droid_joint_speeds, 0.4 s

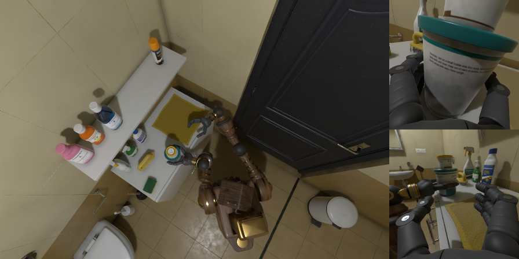R joints 103 -20 23 -79 91 -147, 563 200 885, -45 89 7, 89 45 4, 83, tips 0 -52 145, 23 50 147, 0 50 147, -23 50 147. L joints 75 -17 128 -74 -91 75, 435 387 856, 52 85 2, 84 -52 16, 105, tips 0 61 147, 23 -62 148, 0 -62 148, -23 -62 148. Torso joints 75. Camera 123 228 2275, 31 -2 -95, -22 -97 -5

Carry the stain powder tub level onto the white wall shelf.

[0.00, 0.00, 0.01, 0.00, 0.00, 0.00, 0.33, 0.000, 0.000, 0.000, 0.000, 0.000, 0.000, 0.000, 0.000, 0.000, 0.000, 0.000, 0.000, -0.02, 0.04, -0.06, 0.05, -0.01, 0.07, 0.23, 0.000, -0.006, 0.000, 0.000, 0.000, -0.002, 0.000, 0.000, -0.002, 0.000, 0.000, -0.002, 0.000]
